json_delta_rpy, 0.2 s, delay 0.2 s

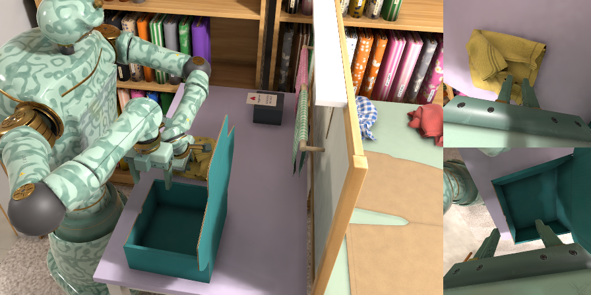R 380 -218 220, -1 0 -100, 100 -8 -1, 75. L 403 37 43, 6 45 -89, -11 -89 -45, 20. Base. Camera 668 -867 944, -13 74 -66, 99 17 0

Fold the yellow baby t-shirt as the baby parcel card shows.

{"left": {"position": {"x": -0.9, "y": -2.0, "z": 8.3}, "rotation": {"roll": -2.1, "pitch": 0.9, "yaw": -1.3}, "grip": 0.16}}
